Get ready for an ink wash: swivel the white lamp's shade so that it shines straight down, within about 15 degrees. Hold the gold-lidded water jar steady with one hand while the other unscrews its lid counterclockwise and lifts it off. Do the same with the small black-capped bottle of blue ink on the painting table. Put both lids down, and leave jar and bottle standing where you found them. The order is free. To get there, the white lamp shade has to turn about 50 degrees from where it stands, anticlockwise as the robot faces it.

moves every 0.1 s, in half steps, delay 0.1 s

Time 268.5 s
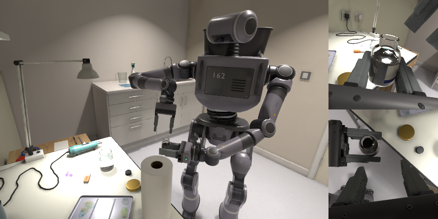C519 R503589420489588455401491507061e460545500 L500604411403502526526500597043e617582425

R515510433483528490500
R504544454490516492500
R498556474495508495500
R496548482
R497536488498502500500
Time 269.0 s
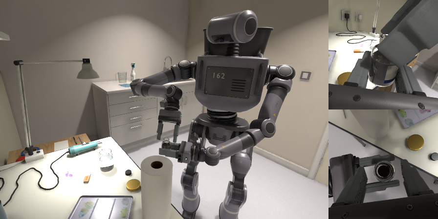C519 R506595407486584448403500526061e465553490 L500604411403502526526500597043e617582425

R498524492498500500460
R499512496498500500460
R498502500500500500460
hold
hold
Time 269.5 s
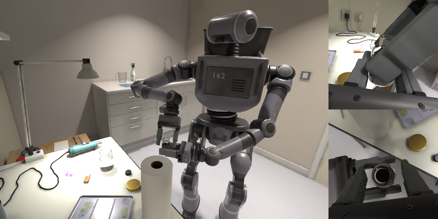C519 R505600406486584447403500526055e466555490 L500604411403502526526500597043e617582425

R500500500500500500460
hold
hold
hold
L500500500500500500528
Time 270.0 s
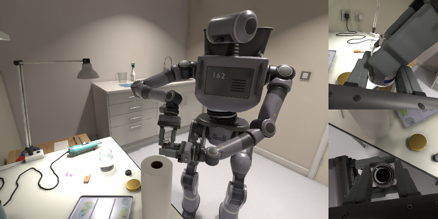C519 R505600406486584447403500526040e466555490 L500604411403502526526500597043e617582425

hold
hold
hold
hold
hold
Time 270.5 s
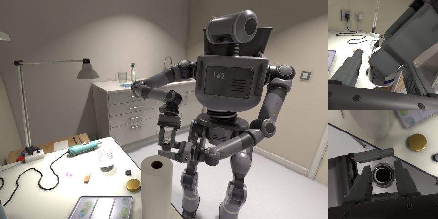C519 R505600406486584447403500526040e466555490 L500604411403502526526500597071e617582425

R494498501 L508500498
R481496505500502500500 L519500495
R462496511500504500500 L535500490
R445496519500508500500 L550500486
R429502529500512500500 L562500483
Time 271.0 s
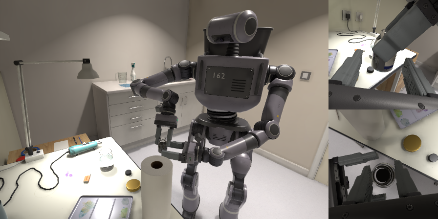C519 R500599408485584447404500528040e464554493 L505604410403502526526500597071e621584424

R416510538500518500500e482468562 L566498483
R406522547500524500500 L558498484
R404530553500528500500 L542500488
R405538557500530500500 L525498492
R405540559500532500500 L512498497
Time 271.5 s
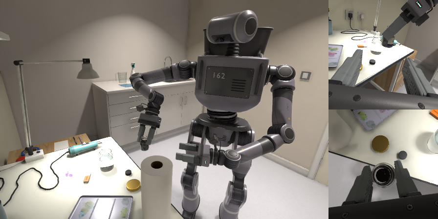C519 R477604419475584451411500546040e460547508 L519604406403502526526500597071e636587421

R407542559500532500500
R407542561500532500500
R407542561500532500500
R407540561500532500500
R414540555500530502500
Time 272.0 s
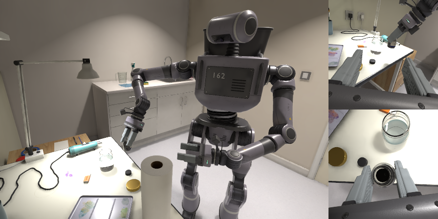C519 R453615435463584460427501569040e460541521 L520604406403502526526500597071e638587421

R425542548500526502500
R443544538500520500500
R461546526500514500500
R478546513500510500500
R489546507500506500500
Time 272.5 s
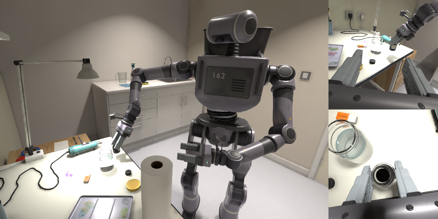C519 R437627445456584468441500581040e461541524 L520604406403502526526500597071e637587421

R495538503500504500500
R499526502
R500514500500500500519e500506492
R500508500e499498494
hold
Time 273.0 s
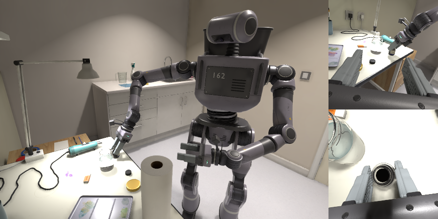C519 R436634446455584469443500582041e461546521 L520604406403502526526500597071e637587421

hold
hold
hold
hold
R505488503
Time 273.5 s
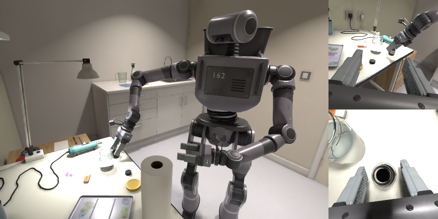C519 R436635446455584469443500582059e461545521 L520604406403502526526500597071e637587421

R510472508
R515452511 L500500500
R522438513500500500503
R527424518
R529416520500500500508
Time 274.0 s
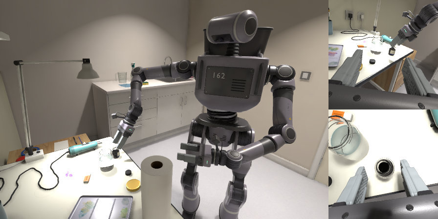C519 R440624448455584469443500582059e461539525 L520604406403502526526500597071e637587421

R525418519
R522428515
R515446511
R510464508
R505482503
